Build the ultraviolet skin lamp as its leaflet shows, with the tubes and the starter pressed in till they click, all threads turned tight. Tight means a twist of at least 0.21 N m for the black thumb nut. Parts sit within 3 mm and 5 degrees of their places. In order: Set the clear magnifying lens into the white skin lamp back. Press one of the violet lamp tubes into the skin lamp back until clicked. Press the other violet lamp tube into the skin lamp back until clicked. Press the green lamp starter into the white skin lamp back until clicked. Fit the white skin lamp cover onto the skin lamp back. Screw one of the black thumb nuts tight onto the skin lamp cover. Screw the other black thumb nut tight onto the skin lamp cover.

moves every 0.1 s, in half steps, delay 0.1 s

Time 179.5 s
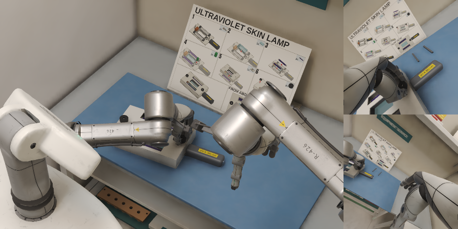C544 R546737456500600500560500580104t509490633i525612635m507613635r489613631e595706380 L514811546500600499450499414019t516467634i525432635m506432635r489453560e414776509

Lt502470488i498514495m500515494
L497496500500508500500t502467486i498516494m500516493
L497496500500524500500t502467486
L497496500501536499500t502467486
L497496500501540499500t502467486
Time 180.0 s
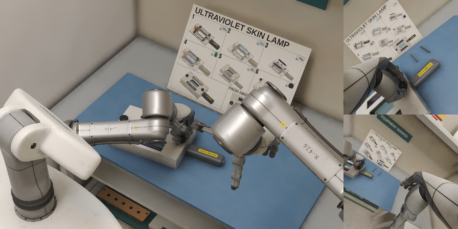C544 R546737456500600500560500580104t509490633i525612635m507613635r489613631e595706380 L514811546499600500441499419018t516467634i526433635m507432635r489453560e413775510

L497496500500540500500t502467486
L497496500499540499500t502468486
L497496500499540499500t502468486
L497494500499540499500t502468486e485466524
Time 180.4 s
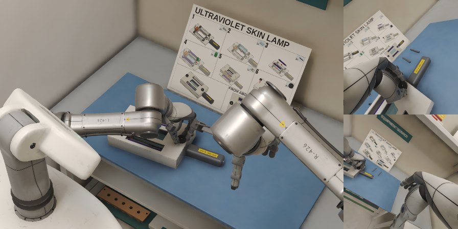C544 R546737456500600500560500580104t509490633i525612635m507613635r489613631e595706380 L514811546500600500421500439018t516466634i526433635m507432635r489453560e407771513

L499494499500540500500t502468486
L499496499500540500500t502468486
L499496499499542499500t502468486
L499494499499542499500t502468486
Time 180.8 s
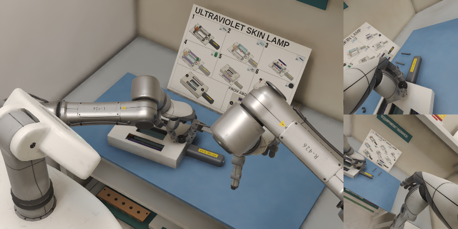C544 R546737456500600500560500580104t509490633i525612635m507613635r489613631e595706380 L514811546499600500408499461018t516466634i526433635m507431635r489453560e404765518

L499494499499540499500t502468486
L499494499499540499500t502468486m499517492
L499494499499534499500t502468486
L499494499500524500500t502468486
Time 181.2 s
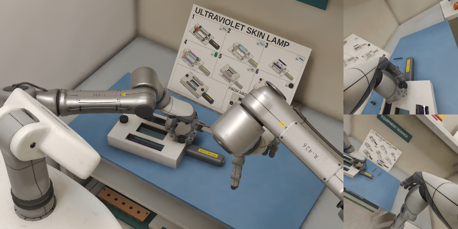C544 R546737456500600500560500580104t509490633i525612635m507613635r489613631e595706380 L514811547500600500400500492018t516466633i526432635m507431635r489453560e404758521

L499494499500518500500t502468486
L499494499500516500500t502468486
L499494499500514500500t502468486
L499498499500496500500t502468486
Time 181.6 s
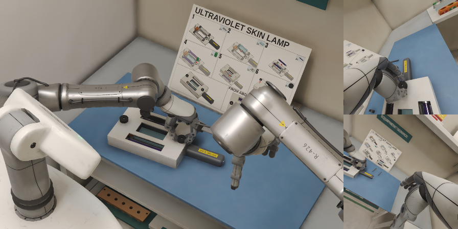C544 R546737456500600500560500580104t509490633i525612635m507613635r489613631e595706380 L514811547499600500400499505018t516466634i526432635m507431635r489453560e405755523

Lt502468486
Lt502468486
Lt502468486
Lt502468486
L497496497500506500500t501473490i497513496m499514494r500500499
